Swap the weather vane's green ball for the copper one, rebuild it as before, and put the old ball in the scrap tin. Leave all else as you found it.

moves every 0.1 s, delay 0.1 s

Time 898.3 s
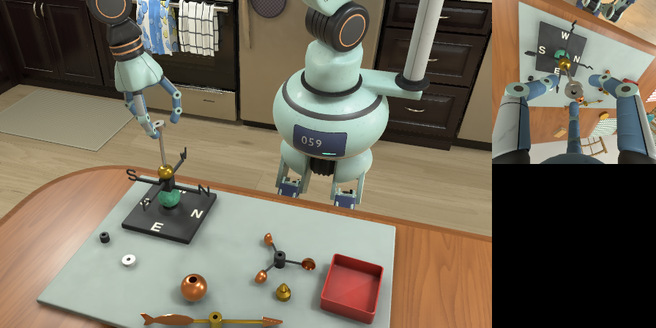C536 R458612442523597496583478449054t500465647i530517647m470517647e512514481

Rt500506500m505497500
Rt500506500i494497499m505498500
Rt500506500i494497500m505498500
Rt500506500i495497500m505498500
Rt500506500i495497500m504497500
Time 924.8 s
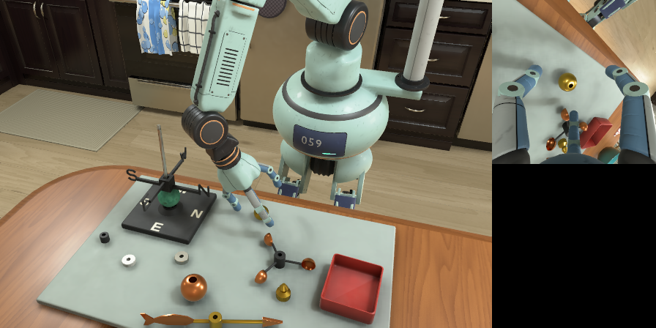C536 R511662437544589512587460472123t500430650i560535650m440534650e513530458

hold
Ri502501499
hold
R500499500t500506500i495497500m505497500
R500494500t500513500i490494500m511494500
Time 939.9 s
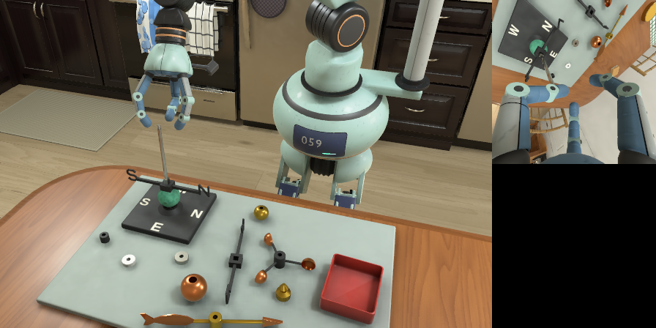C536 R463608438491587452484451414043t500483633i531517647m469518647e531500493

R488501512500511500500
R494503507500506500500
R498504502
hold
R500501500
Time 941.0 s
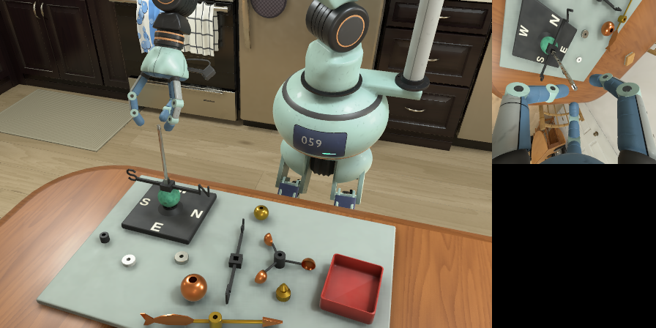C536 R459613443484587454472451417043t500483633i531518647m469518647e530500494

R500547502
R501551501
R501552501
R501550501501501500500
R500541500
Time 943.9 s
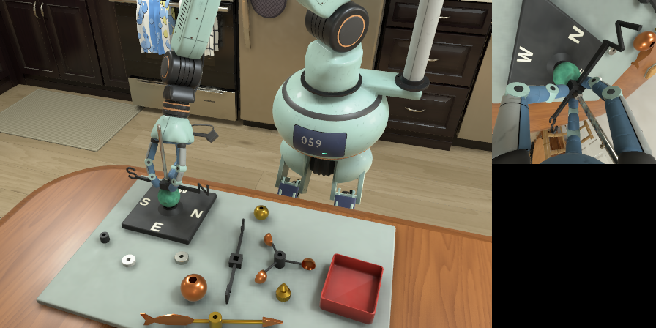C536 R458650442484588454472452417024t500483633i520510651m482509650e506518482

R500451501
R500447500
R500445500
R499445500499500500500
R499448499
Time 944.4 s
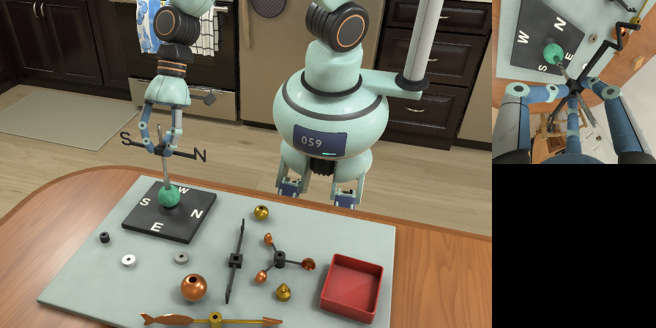C536 R459624442484588455472452417023t500483633i519509651m481508650e523504490

R498455496
R492468486500499500500
R485483476
R478497466500499500500
R475509460500498500500
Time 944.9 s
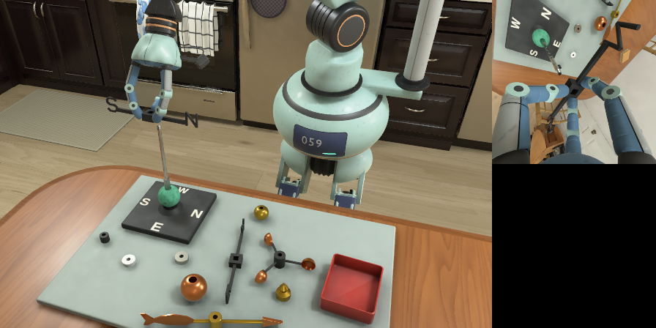C536 R455603437485588454472452417023t500483633i519509651m481507650e531500493

R476523461499497500500
R480535467
R483543473499498501500
R485546476500498501500
R485548477500498500500
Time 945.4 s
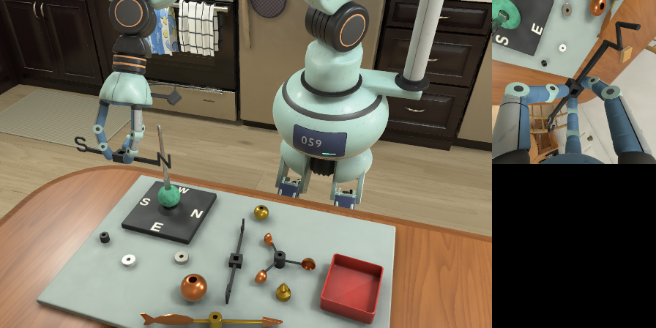C536 R443617418487588454476452416023t500483633i519509651m481507650e514513481

R485548477
R485547477499498501500
R485548477499498501500
R486548476499498501500
R486548477500498500500
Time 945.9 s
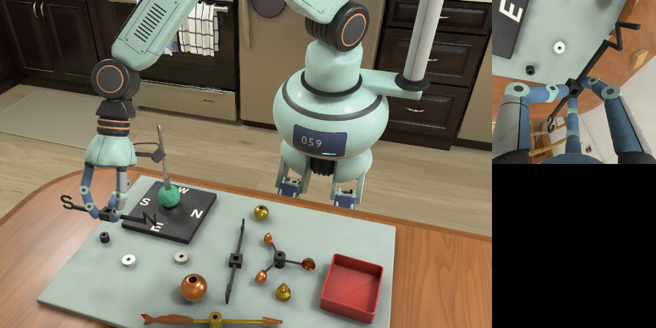C536 R435643405489588453479452415023t500483633i519509651m481507650e499533469

R487548480
R490545485499499501500
R495537492
R498526498
R499515501
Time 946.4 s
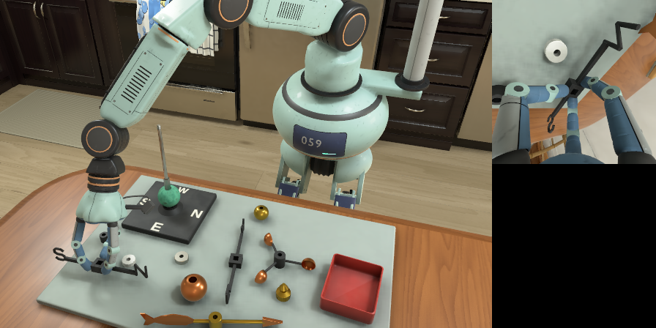C536 R429667395490588453481452414023t500483633i519509651m481507650e491556462

R500508501
hold
hold
Ri507504500m493504500
Ri506503499m494503499
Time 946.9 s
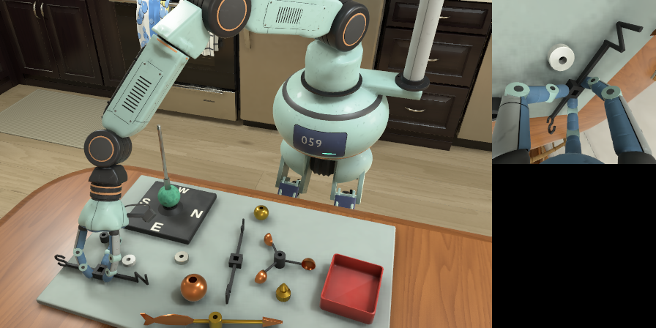C536 R429671395489587452481451415023t500483633i519509651m481507650e490559461

Ri506503499m494503499
Ri508503500m492505500
Ri509505501m492505501
Ri506504499m494505499
Ri503504498m497504498
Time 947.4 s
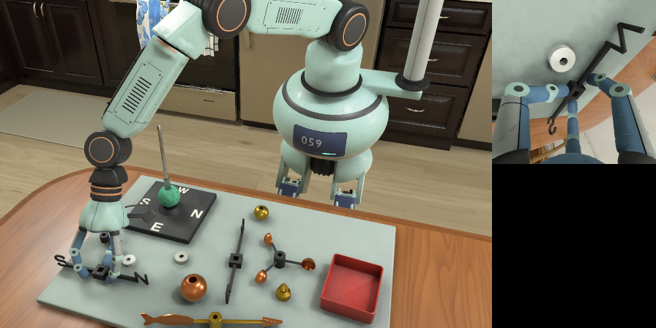C536 R429671395489587452481451415039t500483633i530515650m471514650e490559461

Ri502503498m499503498
Ri500502498
Ri500501498m500501499
Rm500501499
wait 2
R500499501
R501498503
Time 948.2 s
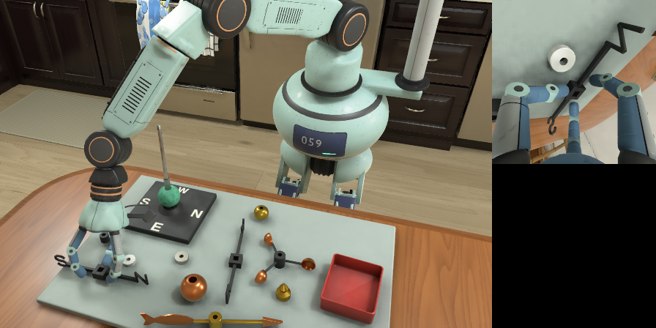C536 R429671395489587452481451415043t500483633i531518647m469518647e490559461

R500494502
R500488501
R500480500
R500474500
R500478500
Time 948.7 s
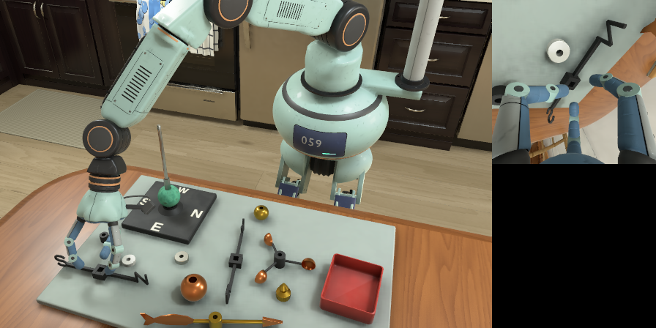C536 R429664396489587452481451415043t500483633i531518647m469518647e491555462

R500485500
hold
R500498499
hold
R500500500
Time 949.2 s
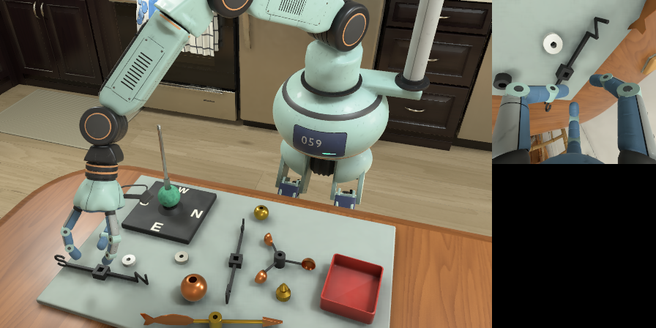C536 R429659396489587453481451415043t500483633i531518647m469518647e492550463

hold
Rt500492507i506503502m494503502
Rt500472516i519511504m481511504
Rt500450515i531518502m468518502
Rt500448506i532518498m468518498
Rt500463499i523513496m477513496
Rt500483497
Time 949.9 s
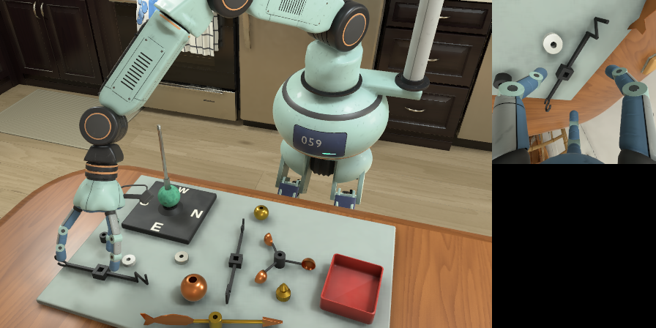C536 R429659396489587453481451415118t500436650i559534650m441534650e492550463

Rt500494498
Rt500498499
R500499500t500504500i495498500m505498500
R500493500t500514500i490495500m510494500
R500485501t500512500
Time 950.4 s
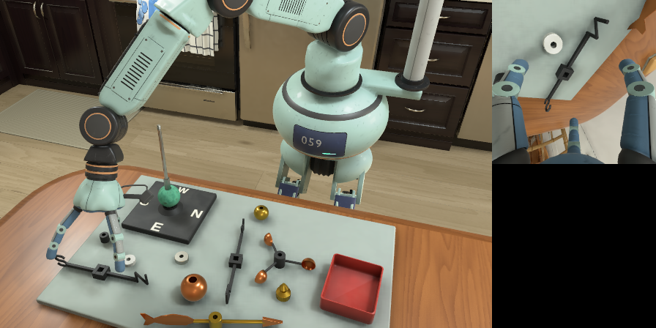C536 R429659396489587453481451415142t500419647i570540647m431540647e492550463

R502471503500498500500t500509499i492495499m508495499
R505460507500495500500t500505499i492495499m508495499
R508454514501491500500t500505500i491495500m509495500
R512455521501487500500t500505500i490494500m510495500
R515458527501484500500t500507500i496498500m504498500
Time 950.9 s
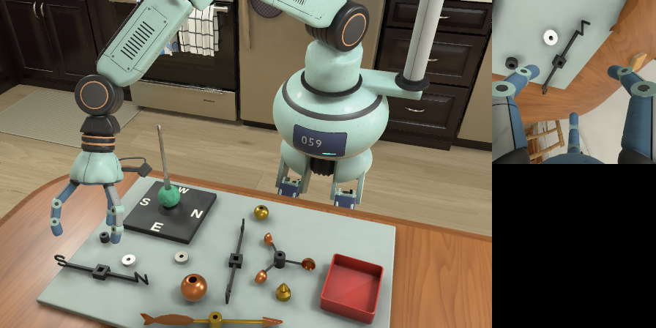C536 R432642399493588452488452413111t500435647i555531647m446531647e497538468

R518464530501482499500t500508500i496498500m504498500
R518467531501481499500t500501500i499499500m501499500
R518468531501481500500t500502501i490494500m510494500
R518467531501480500500t500501500i498499500m502499500
R518467532501480499500i499500500
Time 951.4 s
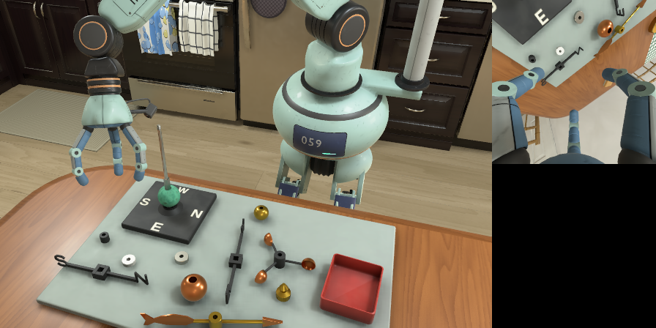C536 R441622415508588453516453413096t500441647i547527647m453527647e503522478

R518468531501480499500t500503500i503502500
R519469531501480500500t500502500
R519475532501481500500
R520482533501482499500
R516491528501485499500
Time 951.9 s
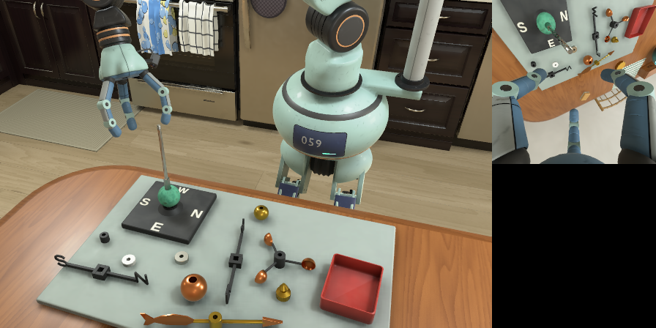C536 R452605433523589460546454425093t500445647i547527647m454527647e510512487

R513498521501489499500
R507503511
R502504504500498500500
R500503501
hold
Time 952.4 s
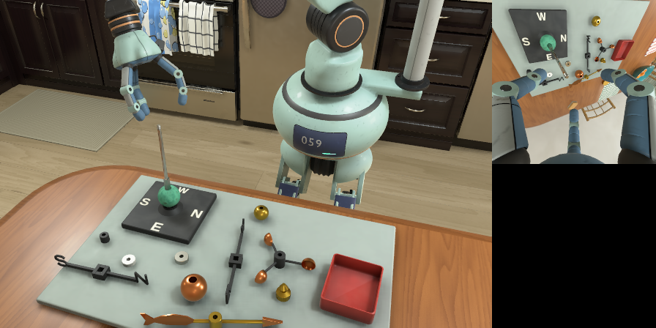C536 R458603442530589465558454433093t500445647i547527647m454527647e513509490

hold
hold
R500506499t500505500i496498500m504498500
R500513500
R500524500i496498500m504498500
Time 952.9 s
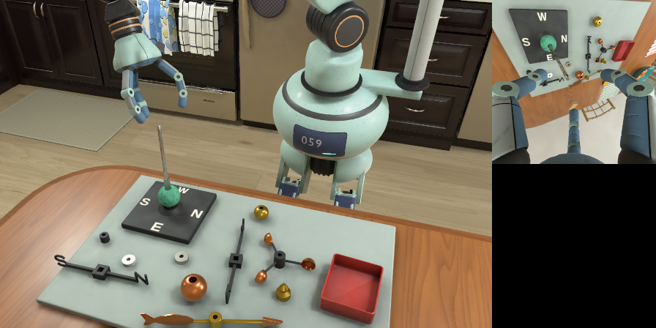C536 R458606442530589465558454433089t500448647i545526647m455526647e512510490

R499535500t500504500i496497500m504497500
R499544500t500504500i496497500m504497500
R500548500t500505500i496497500m504497500
R500550500t500505500i496498500m504498500
R500549501t500505500i496498500m505498500
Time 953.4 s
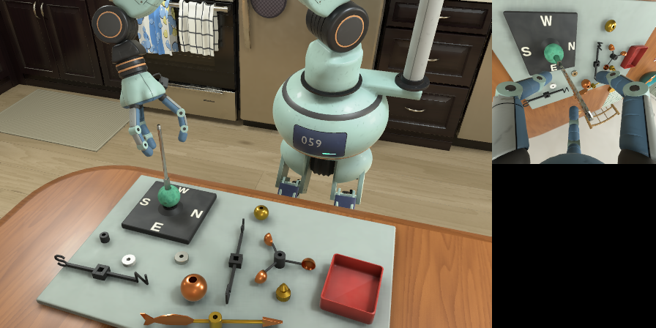C536 R458627442530588465558453433075t500454647i540523647m461522647e504517486

R500550501t500505500i495498500m505498500
R500549500t500505500i495497500m505497500
R500544500t500506500i495497500m505497500
R500537500t500506500i495497500m505497500
R501527501t500506500i495497500m505497500
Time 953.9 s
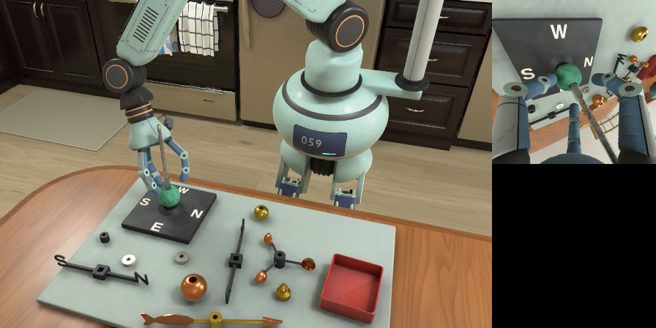C536 R458653442530588465558453433060t500463647i533519647m468519647e493531482

R501515501t500506500i495497500m505497500
R500506500501500500500t500506500i495497500m505497500
R500502500t500506500i495497500m505497500
Rt500501499i498499499m502499499
Rt500509496i488493495m512493495
Rt500517493i478487490m522487490
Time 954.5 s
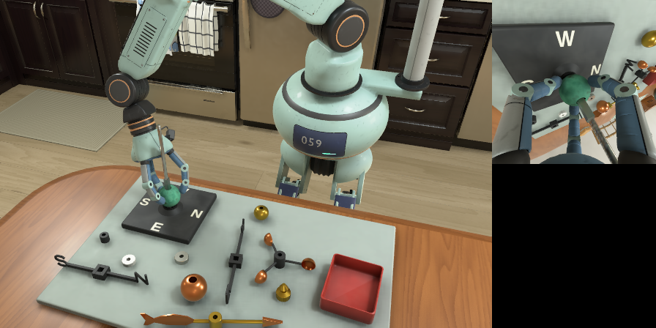C536 R458659443530589465558454433048t500470647i528517647m472517647e490536480

Rt500523490i472484485m528484485
Rt500522491i473484486
Rt500521491m528485486
R500499500
R500494500
